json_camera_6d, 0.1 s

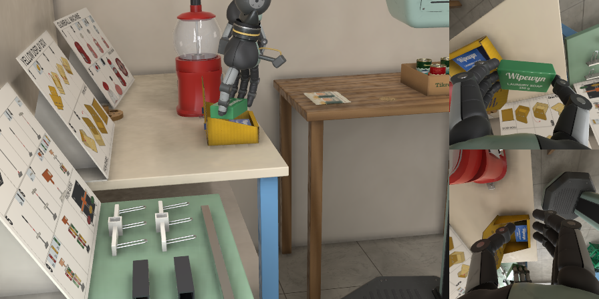R 51 -247 1662, 1 95 30, 100 -3 7, 29, tips 0 -24 145, 23 23 146, 0 23 147, -23 23 146. L 17 -105 1403, -18 91 38, -38 30 -88, 87, tips 0 56 145, 23 -49 147, 0 -49 147, -23 -49 147. Base. Camera 460, -3 -95 -31
{"right": {"position": [0.051, -0.247, 1.662], "rotation": [-0.077, -0.300, 0.951, 0.997, -0.028, 0.072], "gripper": 0.029, "thumb": [0.000, -0.024, 0.145], "index": [0.023, 0.023, 0.146], "middle": [0.000, 0.023, 0.147], "ring": [-0.023, 0.023, 0.146]}, "left": {"position": [0.017, -0.105, 1.403], "rotation": [0.910, 0.299, -0.288, -0.375, 0.297, -0.878], "gripper": 0.087, "thumb": [0.000, 0.056, 0.145], "index": [0.023, -0.049, 0.147], "middle": [0.000, -0.049, 0.147], "ring": [-0.023, -0.049, 0.147]}, "base": [0.000, 0.000, 0.000]}

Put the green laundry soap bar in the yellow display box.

{"right": {"position": [0.051, -0.247, 1.662], "rotation": [-0.077, -0.299, 0.951, 0.997, -0.028, 0.072], "gripper": 0.030, "thumb": [0.000, -0.024, 0.145], "index": [0.023, 0.023, 0.146], "middle": [0.000, 0.022, 0.146], "ring": [-0.023, 0.023, 0.146]}, "left": {"position": [0.034, -0.119, 1.422], "rotation": [0.970, 0.229, -0.076, -0.148, 0.317, -0.937], "gripper": 0.072, "thumb": [0.000, 0.042, 0.145], "index": [0.023, -0.042, 0.146], "middle": [0.000, -0.042, 0.146], "ring": [-0.023, -0.042, 0.146]}, "base": [0.000, 0.000, 0.000]}
